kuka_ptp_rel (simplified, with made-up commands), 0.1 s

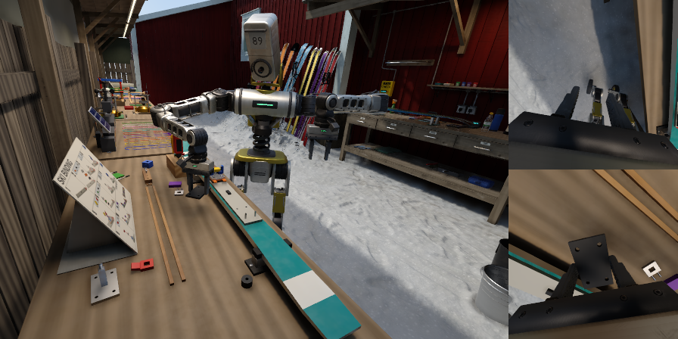R joints 72 51 -84 100 -103 84 63, 445 -234 89, 0 0 -100, -23 -97 0, 57. L joints 105 59 -97 121 -81 91 -118, 370 222 234, 0 0 -100, 0 -100 0, 50. Torso joints 458. Base. Camera 1296 -3 515, -93 -2 -36, -5 100 6

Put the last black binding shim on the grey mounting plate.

R: PTP_REL {A1 1.43, A2 -4.77, A3 0.10, A4 -3.34, A5 0.52, A6 1.36, A7 -4.90}
R: GRIP(46.7)
